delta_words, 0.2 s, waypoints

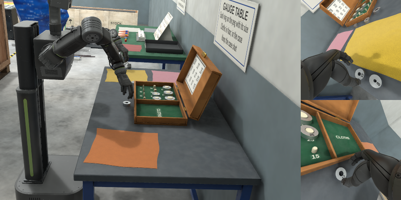R -84 640 1572, 0 100 0, 57 0 -82, 47, tips 13 9 104, 20 69 105, 5 69 105, -8 34 55, -18 33 50. L -165 638 2242, 0 100 0, -85 0 53, 50, tips 13 -8 105, 20 -71 105, 5 -70 105, -8 -34 56, -18 -33 50. Base. Camera 703, 3 39 92, 100 -7 0

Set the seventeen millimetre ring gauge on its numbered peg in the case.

R down 25 open 1t501499500i500500500m500499500r500500500l501500499 L left 1 tipaway 0 open 1t500500500i500499500m500500500r500500500l500500499 B500500500
